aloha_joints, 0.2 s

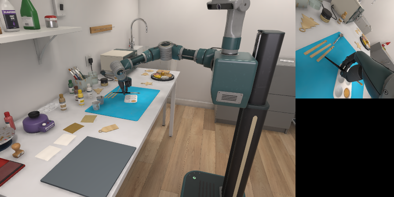R joints 95 16 -111 62 -105 102 -57, 645 -155 54, -10 -5 -99, 16 -99 3, 4, tips 15 38 124, 24 57 125, 6 56 125, -10 43 56, -22 42 51. Torso joints 556. Base. Camera 146 957 554, 26 -87 -41, -96 -29 1
[1.657, 0.285, -1.942, 1.089, -1.833, 1.775, -0.989, 0.04, 0.015, 0.038, 0.124, 0.024, 0.057, 0.125, 0.006, 0.056, 0.125, -0.010, 0.043, 0.056, -0.022, 0.042, 0.051, 0.556, 0.000, 0.000, 0.000]

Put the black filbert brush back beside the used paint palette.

[1.610, 0.163, -1.929, 0.950, -1.822, 1.749, -1.067, 0.00, 0.016, 0.053, 0.118, 0.023, 0.050, 0.123, 0.005, 0.048, 0.121, -0.010, 0.043, 0.056, -0.022, 0.042, 0.051, 0.556, 0.000, 0.000, 0.000]
